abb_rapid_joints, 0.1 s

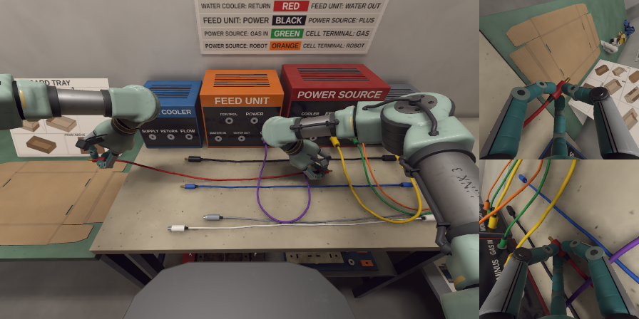R joints 94 19 -118 83 122 -131 19, 553 -270 37, 4 -72 -69, -4 69 -72, 8, tips 0 -9 145, 13 5 147, -13 4 147. L joints 107 38 -120 97 128 -137 18, 516 397 128, -2 71 -70, -2 70 71, 12, tips 0 13 144, 13 -6 145, -13 -6 145. Torso joints 341. Base. Head 0 45. Camera 109 1 528, 71 0 -71, 0 -100 0
T_ROB_R: MoveAbsJ [93.7,18.7,-118.3,83.3,122.3,-131.1,19.1], vmax, fine, tool0;
T_ROB_R: g_MoveTo 8.4;
T_ROB_R: Set_thumb [0.0,-9.3,144.5];
T_ROB_R: Set_index [13.1,4.7,146.7];
T_ROB_R: Set_middle [-12.7,4.5,146.8];
T_ROB_L: MoveAbsJ [107.0,37.8,-120.3,96.8,128.2,-137.3,17.7], vmax, fine, tool0;
T_ROB_L: g_MoveTo 11.9;
T_ROB_L: Set_thumb [0.0,13.0,144.5];
T_ROB_L: Set_index [12.9,-6.4,144.5];
T_ROB_L: Set_middle [-12.9,-6.4,144.5];
Set_torso [340.7];
Set_base [0.0,0.0,0.0];
Set_head [-0.1,44.7];

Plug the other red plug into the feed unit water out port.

T_ROB_R: MoveAbsJ [95.9,16.5,-122.0,85.0,124.7,-133.4,22.3], vmax, fine, tool0;
T_ROB_R: g_MoveTo 0.0;
T_ROB_R: Set_thumb [0.0,-5.2,142.6];
T_ROB_R: Set_index [0.5,0.5,140.4];
T_ROB_R: Set_middle [0.4,-0.4,140.4];
T_ROB_L: MoveAbsJ [107.4,37.1,-121.7,98.4,127.6,-137.9,19.1], vmax, fine, tool0;
T_ROB_L: g_MoveTo 0.0;
T_ROB_L: Set_thumb [0.0,12.5,143.8];
T_ROB_L: Set_index [2.0,-5.3,139.5];
T_ROB_L: Set_middle [-2.0,-5.3,139.5];
Set_base [0.0,0.1,0.0];
